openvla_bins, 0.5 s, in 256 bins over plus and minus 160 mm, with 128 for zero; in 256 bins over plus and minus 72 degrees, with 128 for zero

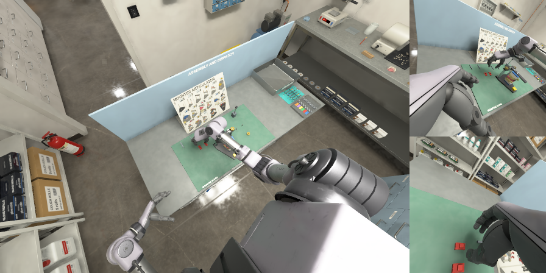R -25 40 908, 0 40 92, -99 14 -6, 43, tips 15 18 124, 23 76 126, 5 76 126, -11 40 66, -27 38 59. L -165 325 641, 82 8 57, 32 76 -57, 96, tips 15 12 123, 26 -105 124, 5 -106 125, -16 -106 122, -40 -102 103. Base. Head -48 66. Camera 962, 0 -41 -91

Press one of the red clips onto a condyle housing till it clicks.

124 146 168 127 113 94 115 128 128 128 128 128 128 128 128 128 128 128 128 128 128 128 128 128 128 128 128 128 255 128 128 128 128 128 128 128 128 128 128 128 128 128 128 128 128 128 128 128 128
